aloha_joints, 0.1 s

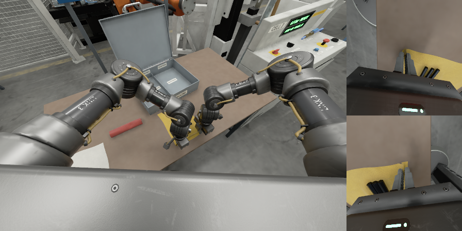R joints 85 17 -124 107 -57 -14 55, 423 -150 833, 0 0 -100, -84 -54 0, 6. L joints 79 -9 -118 102 -66 -16 142, 344 -21 833, 0 -1 -100, 84 54 0, 6. Torso joints 811. Base. Head 2 58. Camera 118 2 1492, 53 2 -85, 4 -100 0
[1.384, -0.150, -2.051, 1.778, -1.155, -0.276, 2.485, 0.05, 1.486, 0.293, -2.169, 1.873, -0.987, -0.253, 0.962, 0.05, 0.811, 0.000, 0.000, 0.000, 0.036, 1.013]

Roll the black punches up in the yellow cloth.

[1.382, -0.143, -2.054, 1.771, -1.150, -0.275, 2.470, 0.04, 1.481, 0.291, -2.170, 1.857, -0.982, -0.249, 0.950, 0.05, 0.810, 0.000, 0.000, 0.000, 0.038, 1.013]
